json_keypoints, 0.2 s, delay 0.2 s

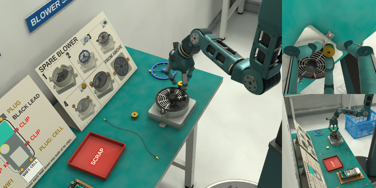R 406 40 93, 0 -1 -100, -82 -57 1, 36, tips 0 -26 153, 23 13 152, -23 13 152. Camera -400 712 1076, 61 -36 -70, -57 -82 -7
{"arm": {"points": [406.8, 41.0, 212.9, 429.4, 56.2, 92.7, 383.2, 24.4, 93.1], "thumb": [0.0, -26.4, 152.5], "index": [22.8, 13.2, 152.2], "middle": [-22.8, 13.1, 152.1]}}

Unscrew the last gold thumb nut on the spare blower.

{"arm": {"points": [406.0, 41.3, 212.9, 433.1, 49.5, 93.0, 379.5, 32.5, 92.9], "thumb": [0.0, -26.1, 152.5], "index": [23.2, 13.3, 152.2], "middle": [-22.9, 13.2, 152.1]}}
